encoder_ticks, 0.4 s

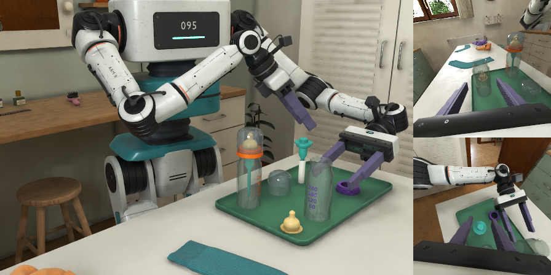R joints 54 -1 -60 102 -134 84 13, 416 192 977, 24 59 -77, 93 -37 0, 54. L joints 41 30 -28 58 -73 79 -85, 573 135 890, 12 -92 -37, -99 -13 0, 84. Torso joints 374. Base. Camera 1174 -562 1248, -82 49 -29, 52 86 -1
2666,2031,1369,3208,520,3005,2193,54,2516,2386,1726,2710,1222,2941,1076,84,374,0,0,2048

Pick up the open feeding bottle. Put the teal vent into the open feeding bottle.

2649,2039,1359,3208,508,2984,2189,54,2517,2377,1721,2709,1218,2932,1077,84,374,0,0,2048
